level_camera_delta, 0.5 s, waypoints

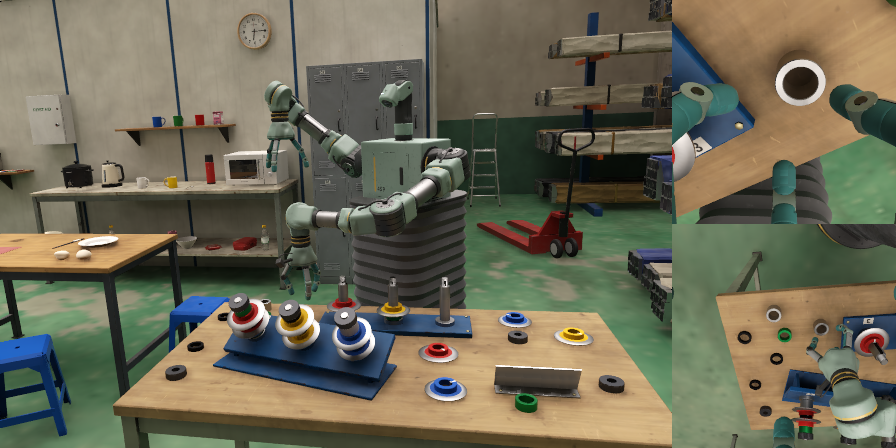R -192 185 1821, 0 100 0, 70 0 -71, 142, tips 0 -82 147, 71 41 147, -71 41 147. L -124 556 1566, 1 100 0, -97 1 23, 67, tips 0 41 146, 36 -21 147, -36 -21 147. Base. Camera 647, -1 21 98, 100 5 0

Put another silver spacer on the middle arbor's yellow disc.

L485539507499500501499t500500500i500500500m500500500
